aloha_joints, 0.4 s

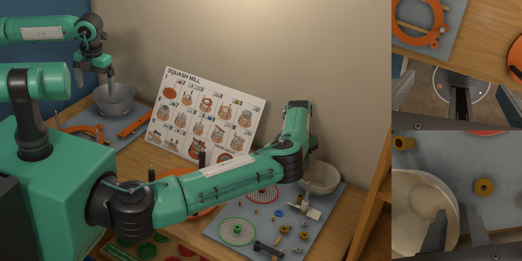R joints 96 44 -111 56 -88 85 -150, 722 -517 71, -7 -21 -97, 31 92 -23, 27. L joints 120 38 -92 110 -62 97 -107, 482 137 328, 0 0 -100, 0 -100 0, 110. Torso joints 620. Base. Camera -575 -683 1108, 74 33 -58, 42 -91 3
[2.089, 0.669, -1.602, 1.920, -1.090, 1.700, -1.864, 1.00, 1.677, 0.768, -1.935, 0.975, -1.544, 1.482, -2.621, 0.24, 0.620, 0.000, 0.000, 0.000]

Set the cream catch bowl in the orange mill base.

[2.089, 0.669, -1.602, 1.920, -1.090, 1.700, -1.864, 1.00, 1.675, 0.768, -1.935, 0.975, -1.543, 1.481, -2.622, 0.00, 0.620, 0.000, 0.000, 0.000]
